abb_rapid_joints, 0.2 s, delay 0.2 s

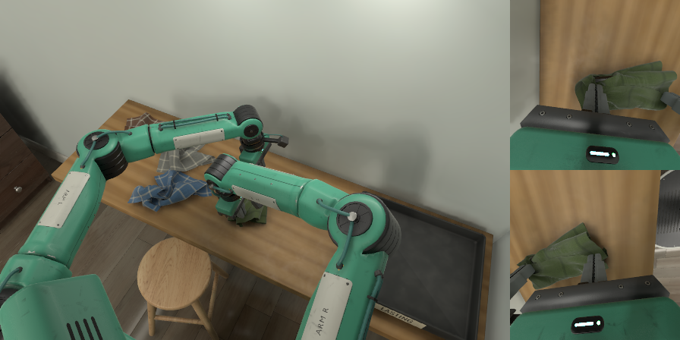R joints 110 1 -117 89 -76 72 -10, 564 64 49, 11 -14 -98, -99 -3 -11, 2. L joints 88 22 -89 70 96 -80 -42, 716 73 53, 1 -22 -98, -100 0 -1, 2. Torso joints 574. Base. Camera 132 -191 927, 53 26 -80, 44 -90 0
T_ROB_R: MoveAbsJ [110.2,0.7,-117.0,89.0,-75.9,71.9,-9.8], vmax, fine, tool0;
T_ROB_R: g_MoveTo 2.0;
T_ROB_L: MoveAbsJ [88.2,21.9,-89.2,70.3,96.3,-79.8,-42.2], vmax, fine, tool0;
T_ROB_L: g_MoveTo 2.3;
Set_torso [573.9];
Set_base [0.0,0.0,0.0];

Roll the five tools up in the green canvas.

T_ROB_R: MoveAbsJ [110.3,0.8,-117.0,89.1,-75.8,72.0,-9.9], vmax, fine, tool0;
T_ROB_R: g_MoveTo 1.1;
T_ROB_L: MoveAbsJ [88.3,21.7,-89.1,70.2,96.3,-79.9,-42.1], vmax, fine, tool0;
T_ROB_L: g_MoveTo 0.0;
Set_base [-0.1,0.0,0.0];
